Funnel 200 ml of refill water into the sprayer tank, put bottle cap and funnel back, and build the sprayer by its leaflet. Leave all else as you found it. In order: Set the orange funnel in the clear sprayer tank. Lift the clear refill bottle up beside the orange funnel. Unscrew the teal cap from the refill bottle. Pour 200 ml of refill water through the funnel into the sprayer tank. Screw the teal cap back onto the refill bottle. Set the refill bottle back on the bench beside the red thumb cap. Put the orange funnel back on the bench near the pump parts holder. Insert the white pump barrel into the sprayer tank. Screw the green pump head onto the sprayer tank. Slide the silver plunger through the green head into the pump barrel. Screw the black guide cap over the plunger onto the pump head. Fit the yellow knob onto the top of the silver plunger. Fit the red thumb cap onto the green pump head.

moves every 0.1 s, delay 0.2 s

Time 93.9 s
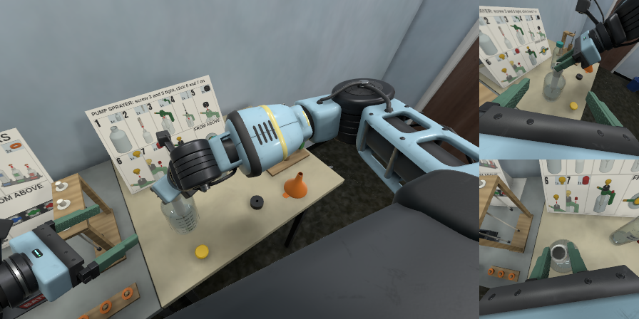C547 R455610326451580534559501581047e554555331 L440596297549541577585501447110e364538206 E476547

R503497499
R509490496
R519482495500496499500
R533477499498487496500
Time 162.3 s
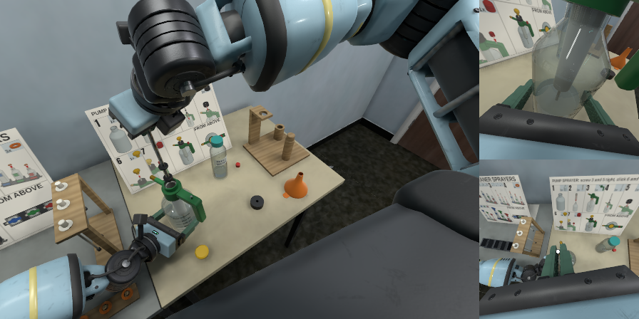C547 R456563327449577538560500580006e558513326 L460643330543534584589500455091e386582242 E476547

hold
hold
hold
hold
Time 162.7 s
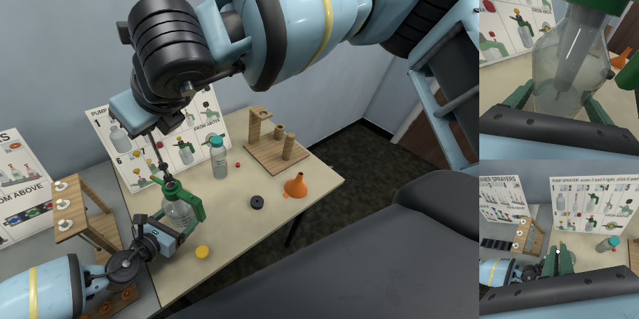C547 R456563327449577538560500580006e558513326 L460643330543534584589500455091e386582242 E476547

hold
hold
hold
hold
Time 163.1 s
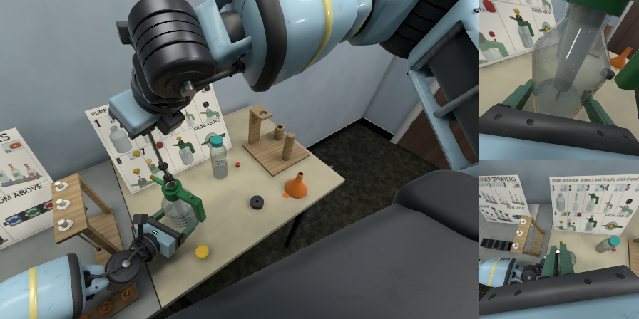C547 R456563327449577538560500580006e558513326 L460643330543534584589500455091e386582242 E476547

hold
hold
hold
hold
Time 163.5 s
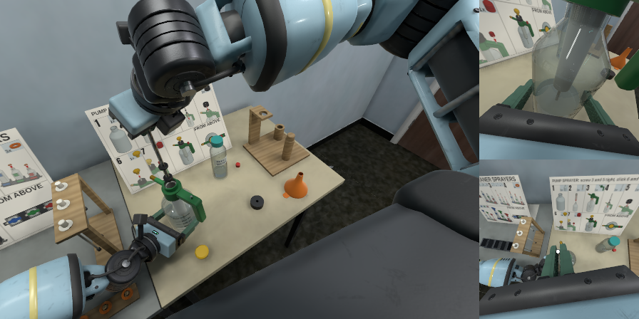C547 R456563327449577538560500580006e558513326 L460643330543534584589500455091e386582242 E476547

hold
hold
hold
hold
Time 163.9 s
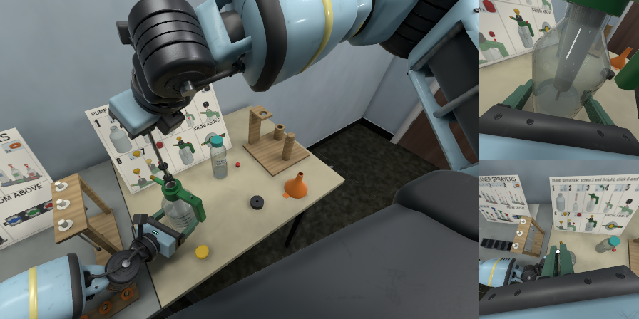C547 R456563327449577538560500580006e558513326 L460643330543534584589500455091e386582242 E476547

hold
hold
hold
hold
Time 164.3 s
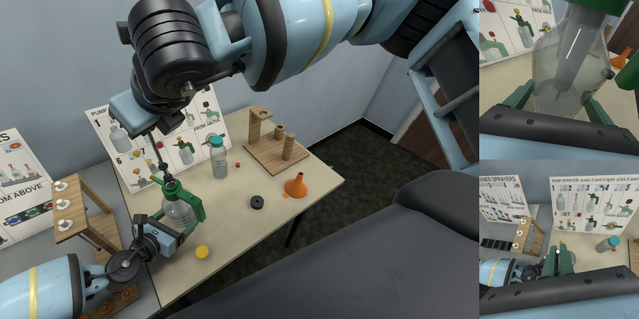C547 R456563327449577538560500580006e558513326 L460643330543534584589500455091e386582242 E476547

hold
hold
hold
hold
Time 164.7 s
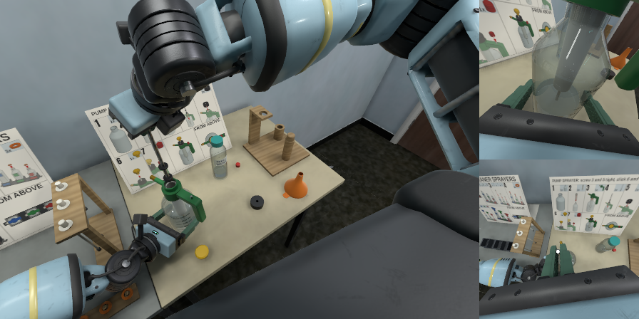C547 R456563327449577538560500580006e558513326 L460643330543534584589500455091e386582242 E476547

hold
hold
hold
hold
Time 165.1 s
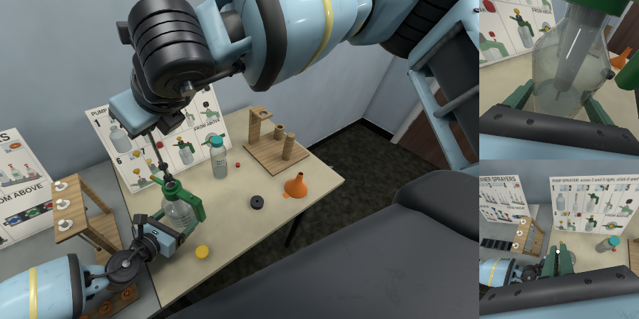C547 R456563327449577538560500580006e558513326 L460643330543534584589500455091e386582242 E476547

hold
hold
hold
hold
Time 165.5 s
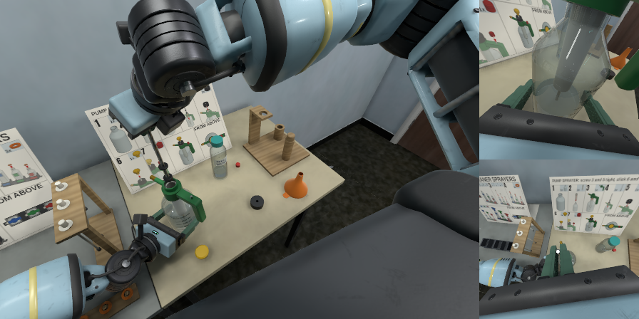C547 R456563327449577538560500580006e558513326 L460643330543534584589500455091e386582242 E476547

hold
hold
hold
hold
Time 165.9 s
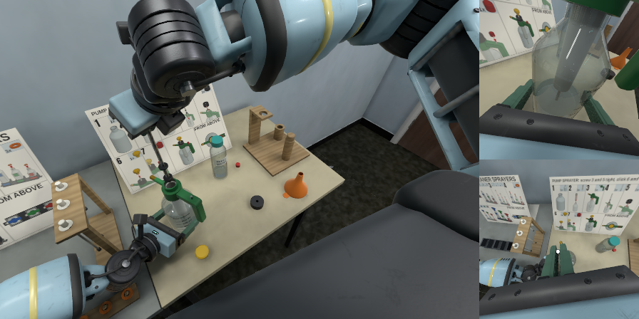C547 R456563327449577538560500580006e558513326 L460643330543534584589500455091e386582242 E476547

hold
hold
hold
hold
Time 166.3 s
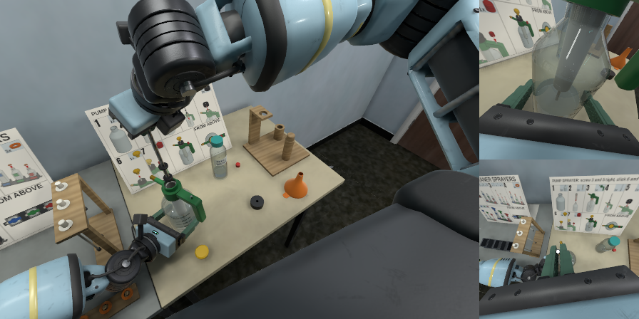C547 R456563327449577538560500580006e558513326 L460643330543534584589500455091e386582242 E476547

hold
hold
hold
hold
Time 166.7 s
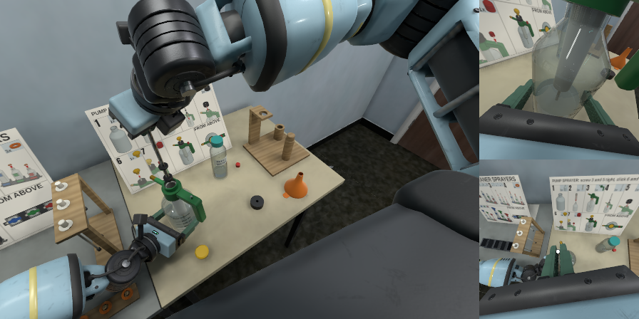C547 R456563327449577538560500580006e558513326 L460643330543534584589500455091e386582242 E476547

hold
hold
hold
hold
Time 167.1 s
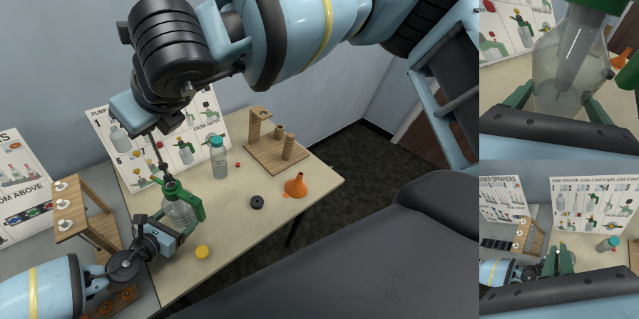C547 R456563327449577538560500580006e558513326 L460643330543534584589500455091e386582242 E476547

hold
hold
hold
hold
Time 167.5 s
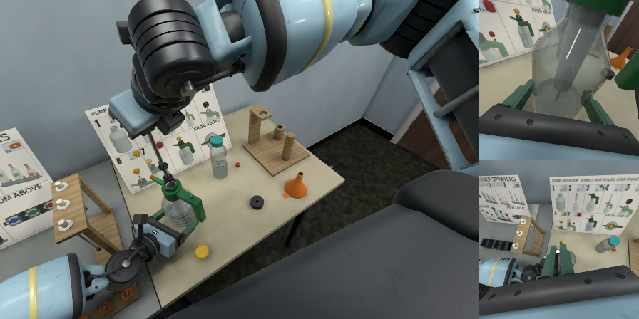C547 R456563327449577538560500580006e558513326 L460643330543534584589500455091e386582242 E476547

hold
hold
hold
hold
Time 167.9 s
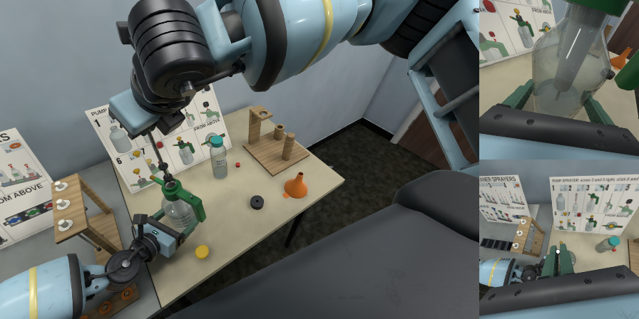C547 R456563327449577538560500580006e558513326 L460643330543534584589500455091e386582242 E476547

hold
hold
hold
hold
